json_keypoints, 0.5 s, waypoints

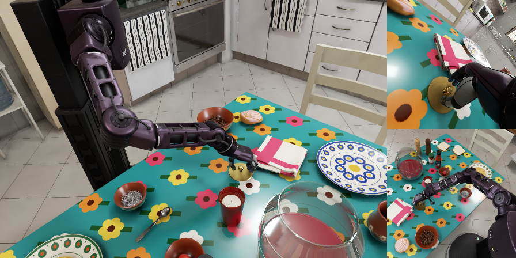R 517 -316 26, 0 0 -100, 98 17 0, 36, tips 13 15 104, 18 64 105, 3 64 105, -11 65 102, -23 67 92. Camera 417 -933 693, -6 78 -62, 100 2 -8
{"arm": {"points": [517.1, -316.5, 146.2, 489.5, -321.2, 26.2, 544.7, -311.5, 26.2], "thumb": [13.0, 15.4, 104.3], "index": [17.9, 64.3, 105.1], "middle": [3.1, 63.8, 104.9], "ring": [-10.6, 65.3, 101.9], "little": [-23.4, 67.1, 92.1]}}

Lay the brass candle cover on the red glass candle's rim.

{"arm": {"points": [517.2, -316.5, 146.3, 501.4, -319.2, 26.3, 533.0, -313.6, 26.3], "thumb": [13.3, 30.6, 102.4], "index": [17.9, 49.9, 104.4], "middle": [3.1, 52.1, 104.1], "ring": [-10.6, 47.9, 102.1], "little": [-23.4, 49.4, 92.0]}}
